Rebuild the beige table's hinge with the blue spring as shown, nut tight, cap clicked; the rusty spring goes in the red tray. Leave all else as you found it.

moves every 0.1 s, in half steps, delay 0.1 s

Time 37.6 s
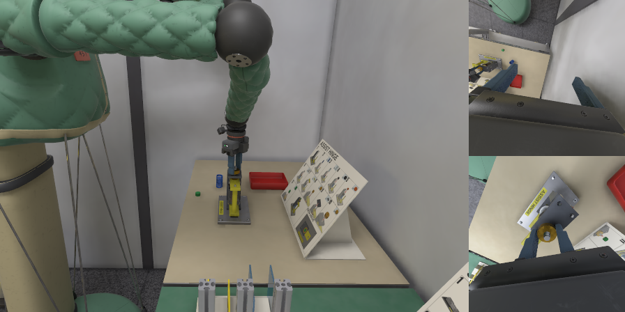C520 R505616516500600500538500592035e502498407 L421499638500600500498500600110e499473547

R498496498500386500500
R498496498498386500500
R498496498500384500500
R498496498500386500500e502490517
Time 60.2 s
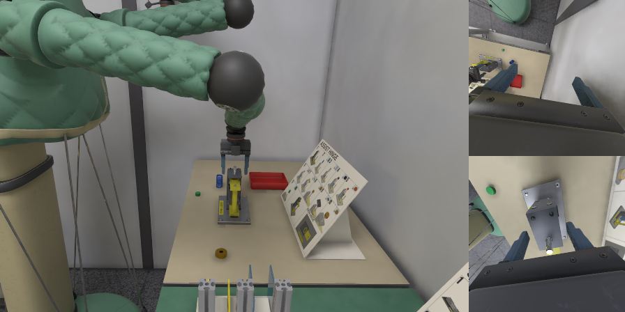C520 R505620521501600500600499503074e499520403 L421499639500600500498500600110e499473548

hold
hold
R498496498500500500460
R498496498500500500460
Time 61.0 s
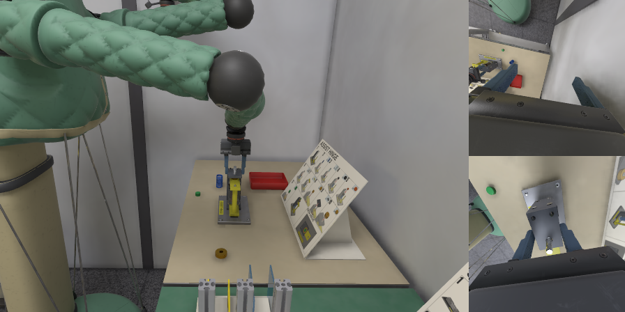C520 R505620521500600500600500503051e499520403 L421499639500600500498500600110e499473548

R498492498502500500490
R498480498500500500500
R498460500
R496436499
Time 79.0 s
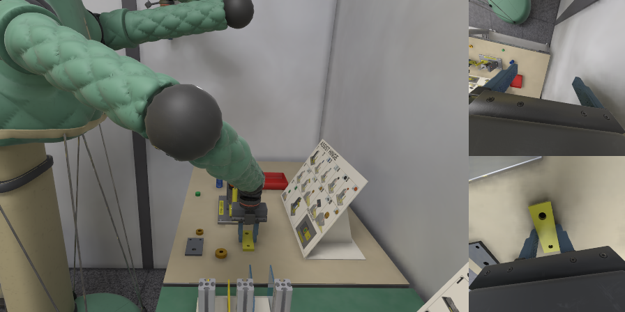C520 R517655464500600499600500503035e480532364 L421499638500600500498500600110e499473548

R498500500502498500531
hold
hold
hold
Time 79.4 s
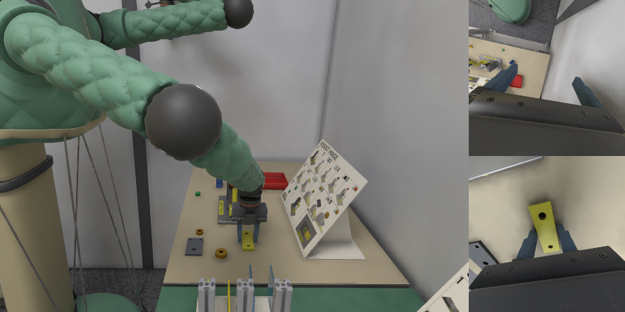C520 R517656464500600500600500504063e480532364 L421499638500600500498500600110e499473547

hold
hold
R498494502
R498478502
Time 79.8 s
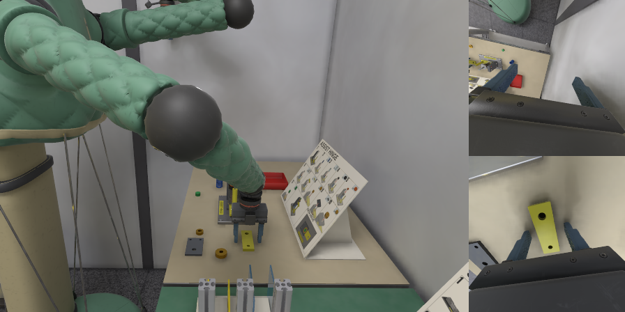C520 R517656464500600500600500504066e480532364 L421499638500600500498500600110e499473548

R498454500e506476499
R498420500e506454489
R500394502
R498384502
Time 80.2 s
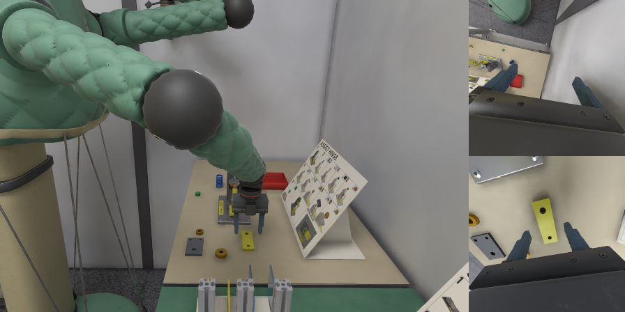C520 R517642464500600500600500504066e480524360 L421499638500600500498500600110e499473548

R498380502
R496380507e501442486
R494384519e508444500
R489396543e520452521
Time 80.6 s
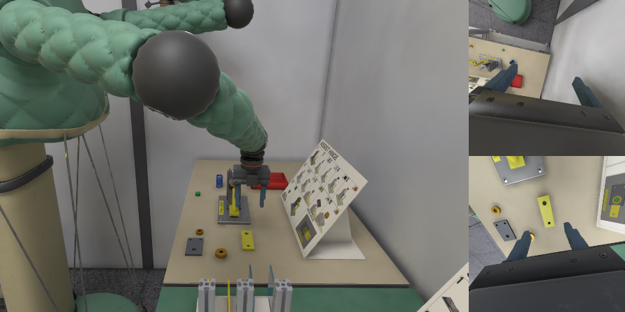C520 R516618465500600500600500504066e479511356 L421499638500600500498500600110e499473548

R483412570
R477440593
R474468607
R473484615
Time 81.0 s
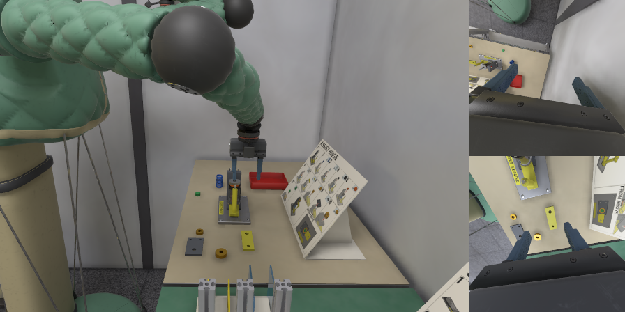C520 R513604482500600500600500504066e487506367 L421499638500600500498500600110e499473547

R471494614e549514603
R471498614e545514604
R471500612e540522609
R473512594e529530592
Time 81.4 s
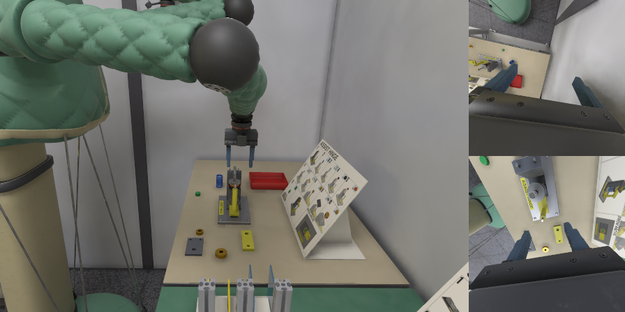C520 R507604506500600500600500504066e496508387 L422499638500600500498500600110e499473548

R479532575e520538576
R489558539e508546547
R495576511e500552527
R497578495
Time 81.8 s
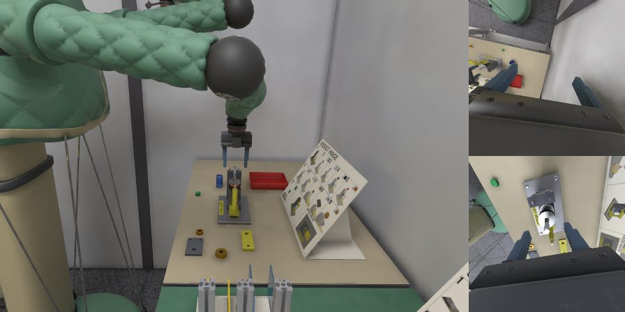C520 R505615516500600500600500504066e498516398 L421499639500600500498500600110e499473547

R497568495
R497546497
R498526498
R498510500
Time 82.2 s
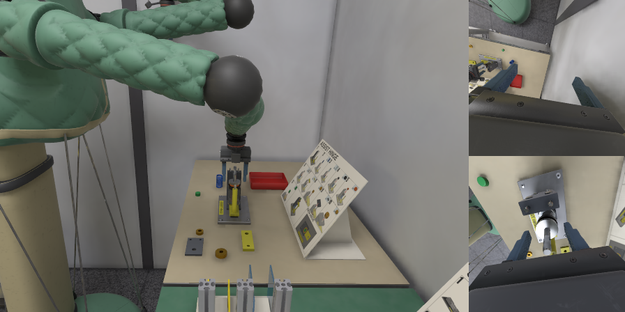C520 R505626516500600500600500504066e497523400 L421499638500600500498500600110e499473548

hold
hold
hold
R499496496500500500460
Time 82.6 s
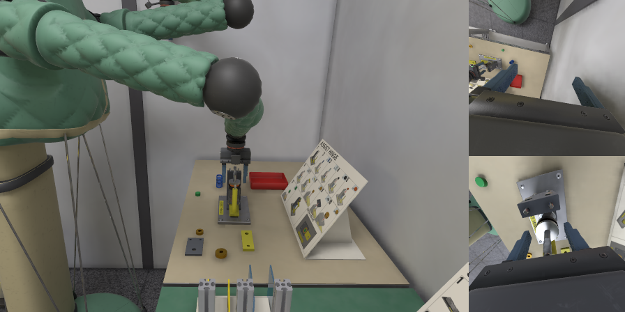C520 R505627516500600500600500504066e497523400 L421499639500600500498500600110e499473548

R498498498500500500460
R498498498500500500460
R498498500500500500460
R498496500500500500490
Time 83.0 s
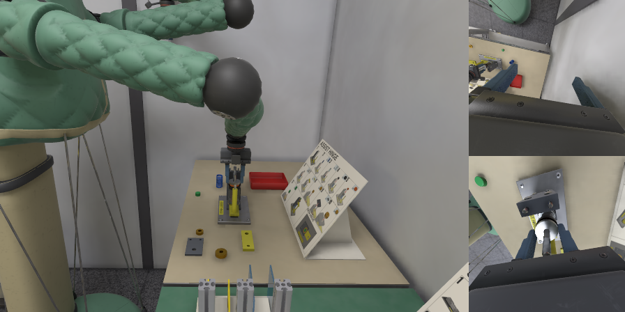C520 R505627516500600500600500504043e497523400 L421499638500600500498500600110e499473548

R498488500500500498490
R498476498500500498490
R497454497
R497434497
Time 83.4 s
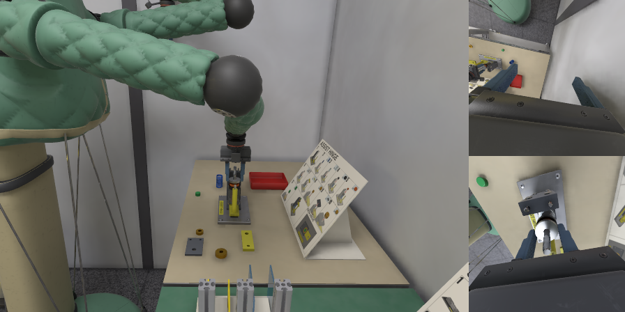C520 R505622516500600500600500504043e498521399 L421499639500600500498500600110e499473548

R498420498
R497422495e504456491
R495432476
R489448448
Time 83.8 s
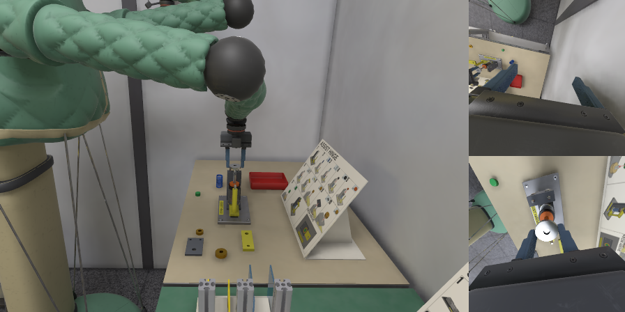C520 R505607515501600500600499504043e498511395 L421499639500600500498500600110e499473548

R486470417
R482486398
R482496387
R482498387e457492407
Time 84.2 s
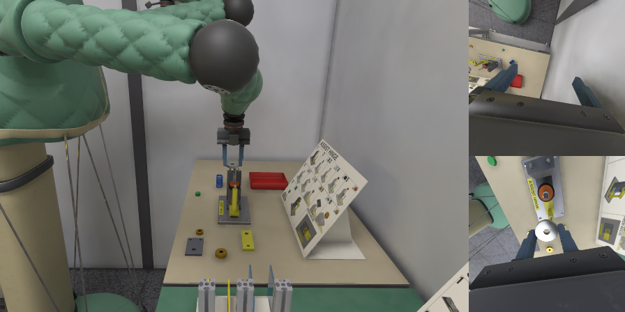C520 R502604496501600500600499504043e492508377 L421499638500600500498500600110e499473547

R481504389e453494408
R480512395e450500411
R480534404e452512422
R484554415e458522440
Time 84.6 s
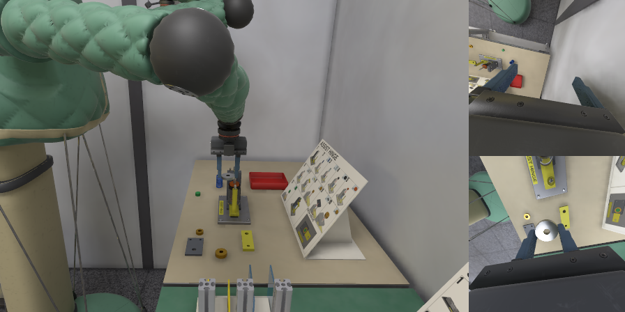C520 R498607474501600500600499504043e481507357 L421499638500600500498500600110e499473548

R487580438e472540467
R494594462e486554491
R496606483e497564512
R499608496e505564524
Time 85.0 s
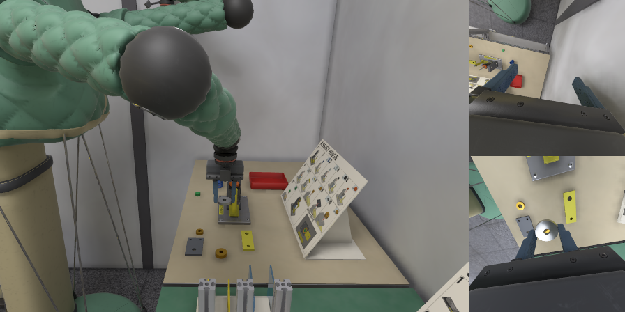C520 R497627464500600500600500504043e477517353 L421499638500600500498500600110e499473547

R498604502e508562530
R498606502e506564530
R498590502e506556530
R498572502e505546526
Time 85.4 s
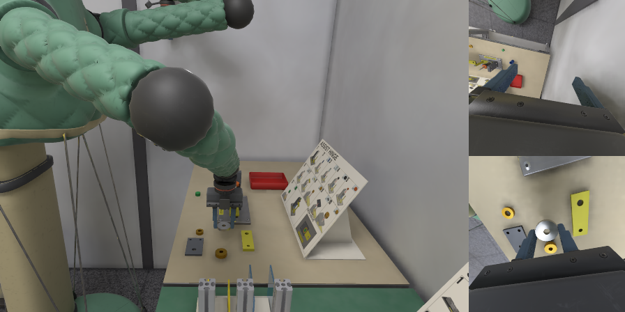C520 R497648464500600500600500504043e477528358 L421499638500600500498500600110e499473547

R498548502e502534519
R498528502e503522515
R498512500
hold
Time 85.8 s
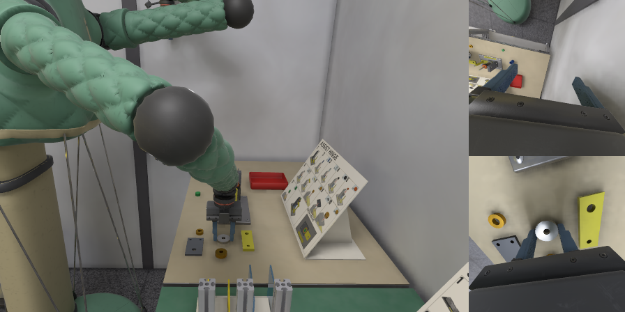C520 R497656464500600500600500504043e477533360 L421499638500600500498500600110e499473548

hold
hold
R498500500500502500515
hold
R498500500500500500500
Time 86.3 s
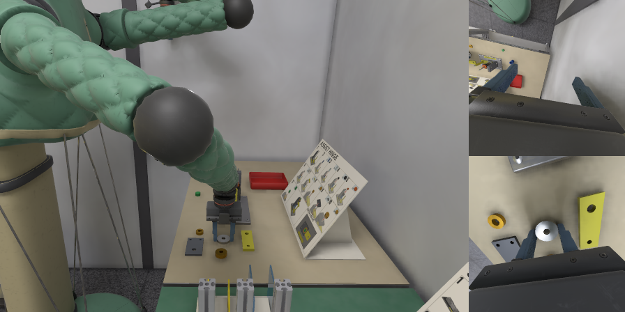C520 R497656464500600500600500503044e477533360 L421499638500600500498500600110e499473547

hold
hold
hold
R498486502
R498468502
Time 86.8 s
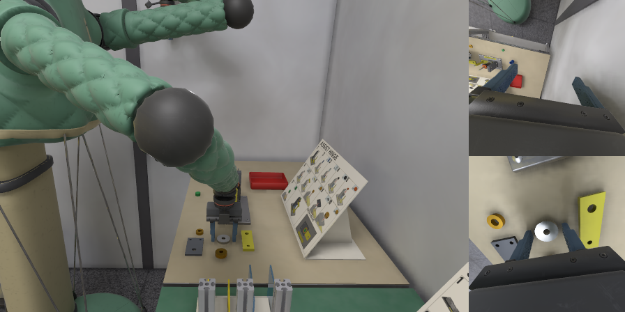C520 R497656464500600500600500504058e477533359 L421499638500600500498500600110e499473548

R498438502
R496408501e503450484
R498388500e504438482
R498382500e502436482
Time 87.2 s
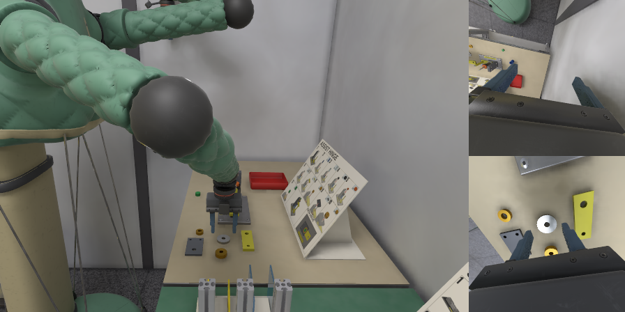C520 R497642464501600500600499504058e477523355 L421499638500600500498500600110e499473548

R499380504e501438484
R500380510e504438491
R502390527
R505404552
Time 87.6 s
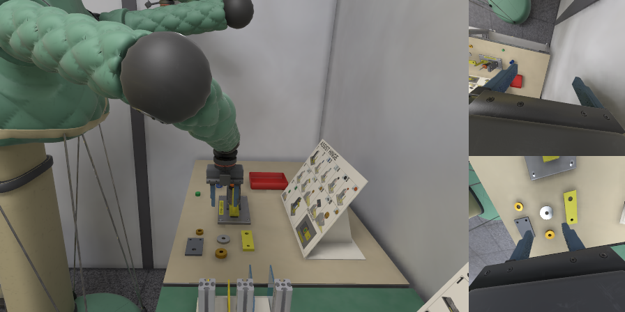C520 R497618465501600500600499504058e477510352 L421499638500600500498500600110e499473548

R509424580
R515448600e557484586
R516474612
R515490616
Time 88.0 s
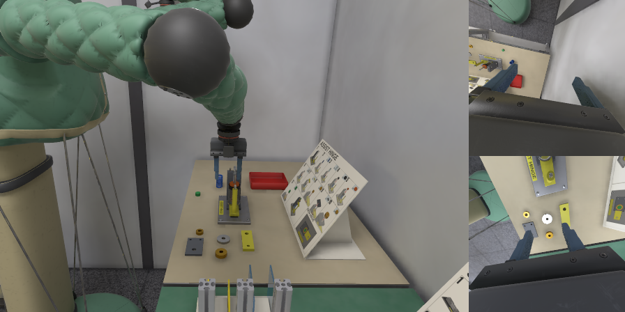C520 R500605482500600500600500504058e487506368 L421499638500600500498500600110e499473547

R513496616
R515498616e546516615
R514504605
R510518584
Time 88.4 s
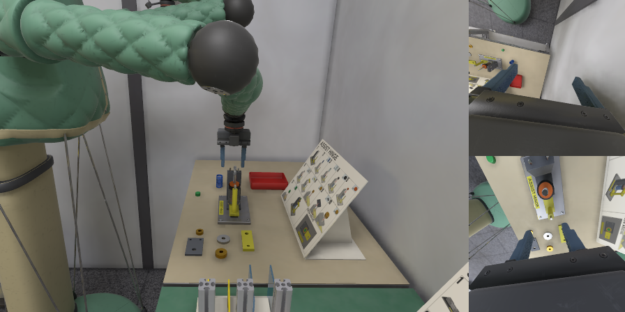C520 R504604506500600500600500504058e496509389 L422499638500600500498500600110e499473548

R506546557
R503574523
R500588500
R499582496
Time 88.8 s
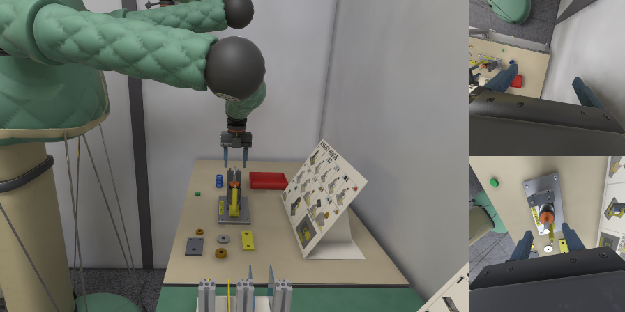C520 R505616516500600499600500504058e498518398 L421499639500600500498500600110e499473547

R497564495e497540516
R497542497
R498520500
hold
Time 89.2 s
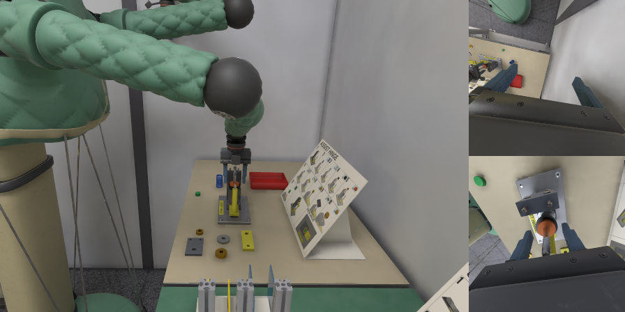C520 R505628516500600500600500504058e497524400 L421499638500600500498500600110e499473548

hold
hold
hold
R498498498500500500460
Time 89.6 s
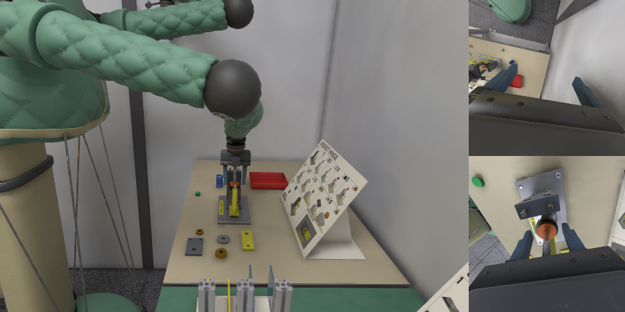C520 R505628516500600500600500504058e497524400 L421499639500600500498500600110e499473548

R498498498500500500460
R498498498500500500460
R498496498500500500465
hold
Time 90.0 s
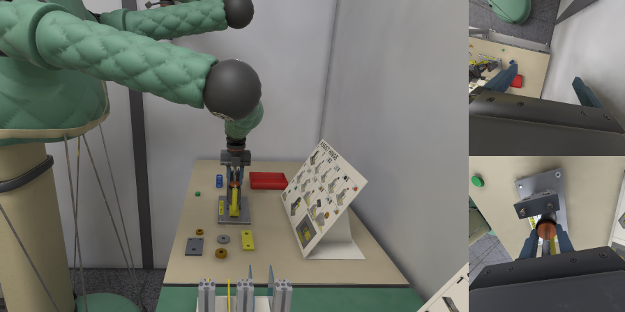C520 R505629516500600500600500504035e497524400 L421499639500600500498500600110e499473548

hold
R497492497
R497482497
R498460500
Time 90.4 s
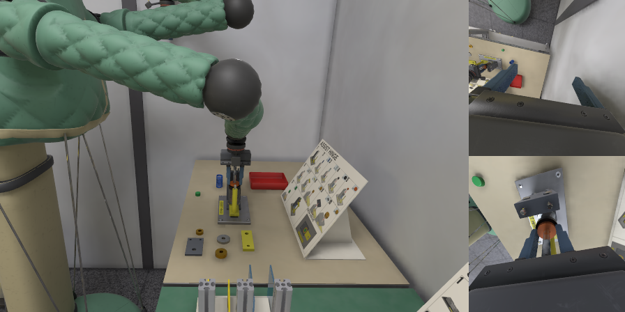C520 R505627516500600500600500504035e497523400 L421499638500600500498500600110e499473548

R498438500
R498420498
R497414497
R485420503e505460497
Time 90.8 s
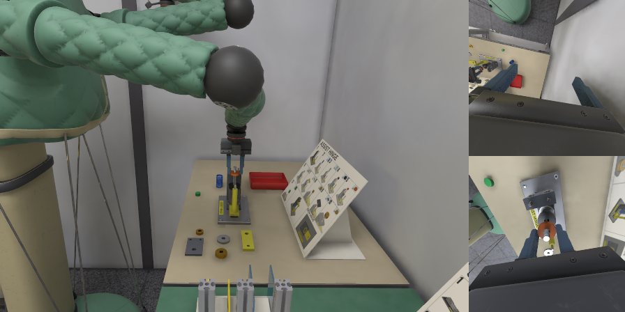C520 R505613516500600500600500504035e498516397 L421499639500600500498500600110e499473548

R461434512e507466508
R429460523
R407484533
R400512537
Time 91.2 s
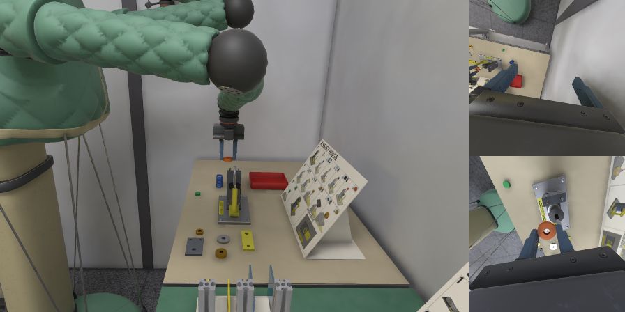C520 R493604520500600500600500504035e500511401 L421499638500600500498500600110e499473548

R402536536
R416562529
R443582518e496562536
R463602510e492570529
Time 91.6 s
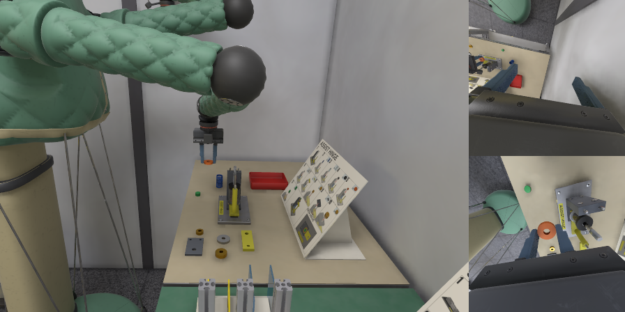C520 R477616527500600499600500504035e500521410 L421499639500600500498500600110e499473547

R483606502e487570520
R494612499e484572515
R498614498e482572515
R496606499e482566515
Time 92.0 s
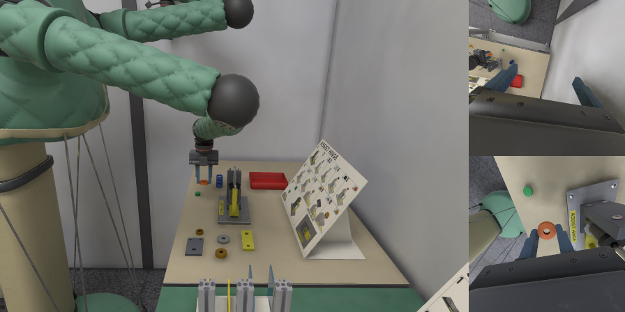C520 R475640527500600499600500504035e497536414 L421499638500600500498500600110e499473547

R496586499
R498566498
R501542496
R498522498
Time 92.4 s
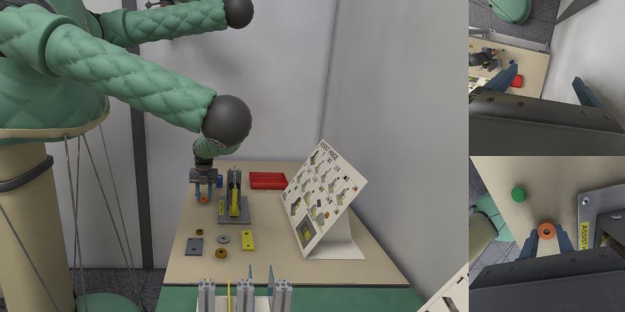C520 R475655527500600500600500504035e494544416 L421499639500600500498500600110e499473547

hold
hold
hold
R498500498500500500533
hold
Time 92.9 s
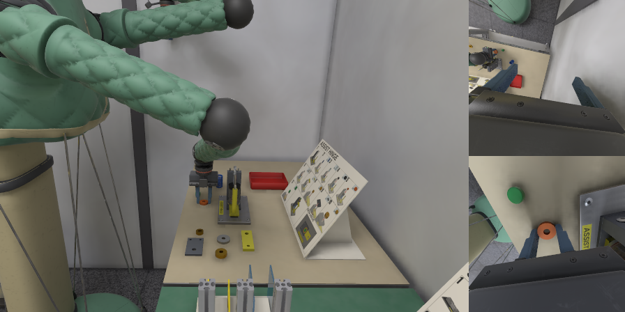C520 R475656527500600500600500504035e494545416 L421499639500600500498500600110e499473547

hold
hold
hold
hold
R496492499
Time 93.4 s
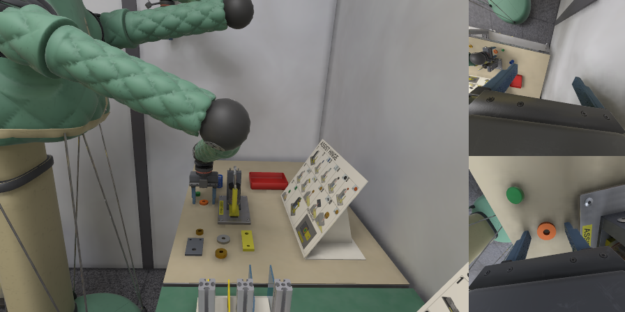C520 R475656527500600500600500504068e494545416 L421499639500600500498500600110e499473547

R496480499
R498462500
R500432498
R500406498e517446487
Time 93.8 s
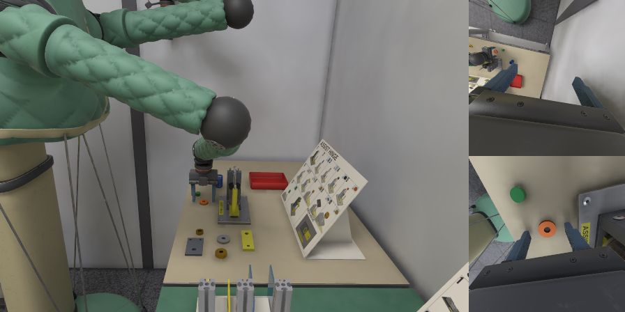C520 R475651527500600500600500504068e495541415 L421499639500600500498500600110e499473547

R498392498e519436488
R496388499e517436487
R498392498e513440487
R505390497e512438484
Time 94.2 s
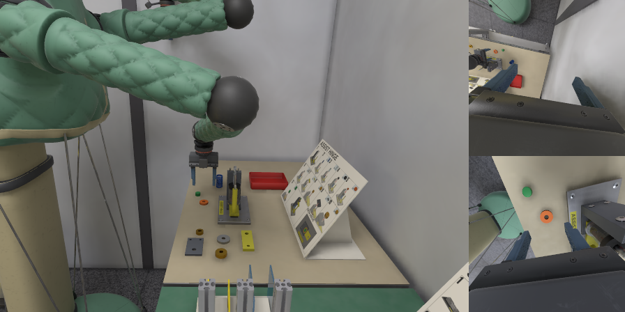C520 R475630527500600500600500504068e499528412 L421499638500600500498500600110e499473547

R519396490e509438477
R536404483e505442466
R561422474e501448459
R581444467e497456456
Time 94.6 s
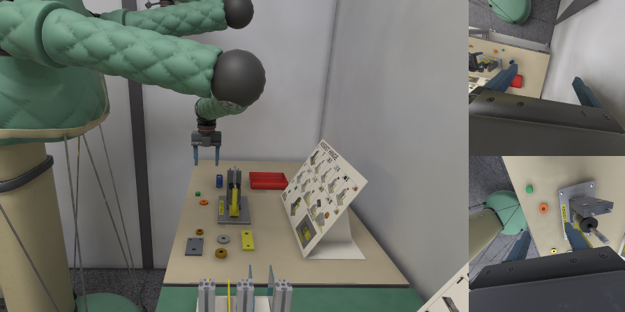C520 R480610525500600500600500504068e500515406 L421499639500600500498500600110e499473547

R592468463
R590488463
R579510468
R561532473
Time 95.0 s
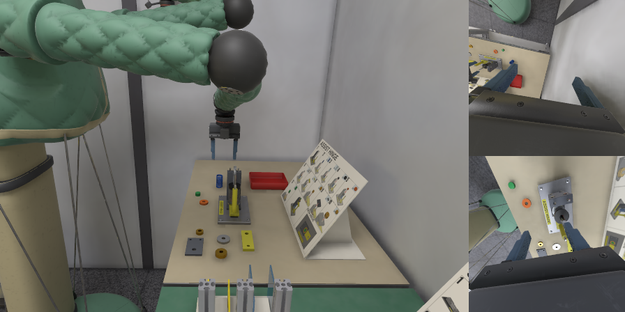C520 R499604518500600500600500504068e499511398 L421499638500600500498500600110e499473548

R530564486
R510588494
R498596500e496558520
R498586500e496552520
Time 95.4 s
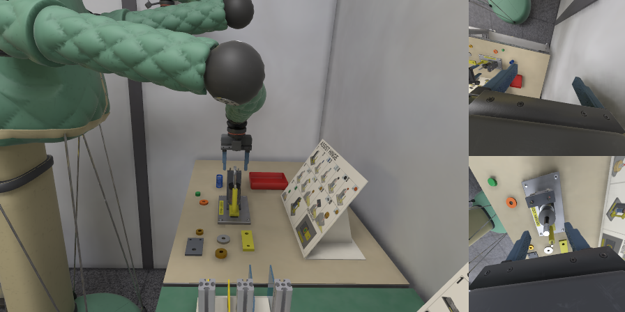C520 R505619516500600500600500504068e498520399 L421499639500600500498500600110e499473548

R497562497e495542513
R497536497e496528507
R498512498
hold
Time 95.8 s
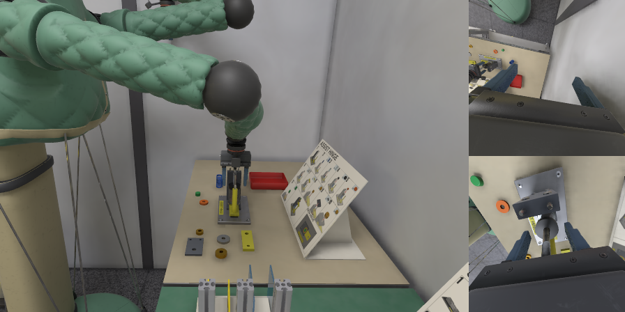C520 R505630516500600500600500504068e497525400 L421499638500600500498500600110e499473548

hold
R496498499500500500460
R498498500500500500460
R498498498500500500460
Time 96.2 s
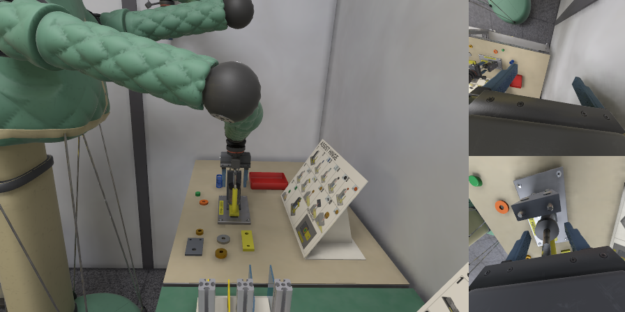C520 R505631516500600500600500504055e497525401 L421499639500600500498500600110e499473548

R498496498500500500460
R497496497500500500490
R497496497500500498490
R498496498500500498490
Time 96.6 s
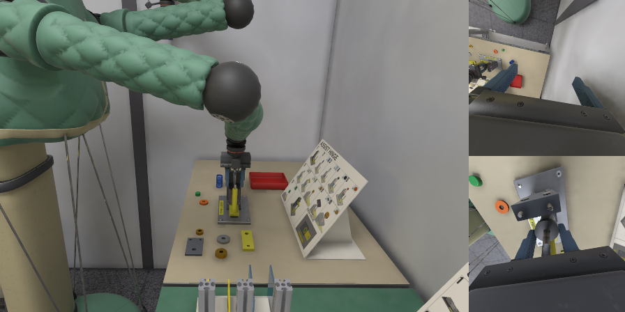C520 R505631516500600500600500504045e497525400 L421499638500600500498500600110e499473548

R498484500
R498466500
R498438498
R498418498
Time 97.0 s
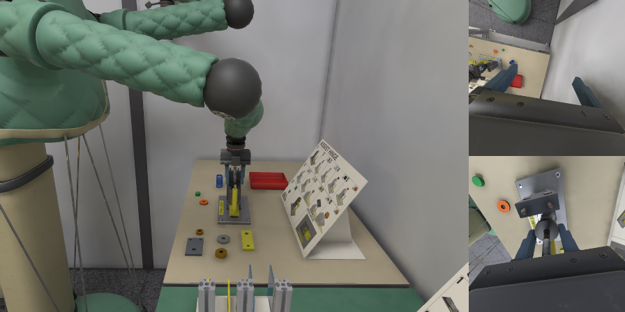C520 R505625516501600500600499504045e498522399 L421499639500600500498500600110e499473548

R498402498
R495406495
R480422481e499456475
R461444463500500502500
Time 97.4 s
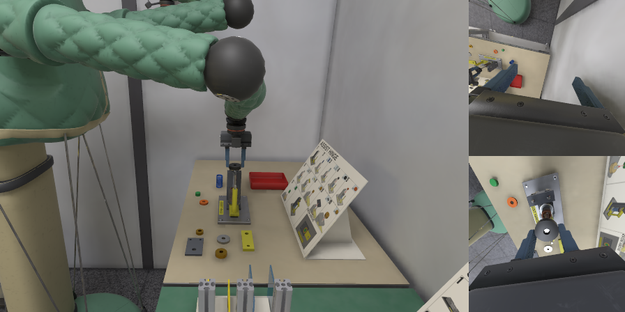C520 R504607515501600500600499504045e498511395 L421499639500600500498500600110e499473548

R439468442
R425488430
R420504425
R418514425e473510435
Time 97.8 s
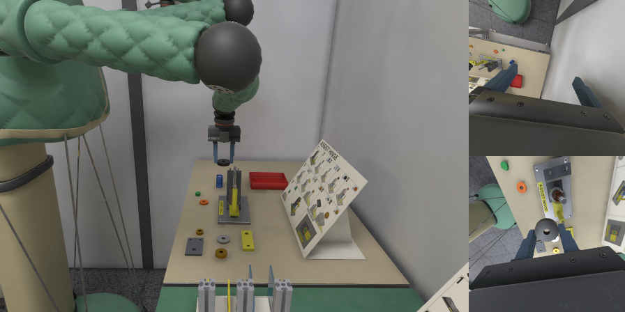C520 R490604502500600500600500504045e494509382 L421499638500600500498500600110e499473547

R427534433e475518445
R435558441
R452582457
R471596473
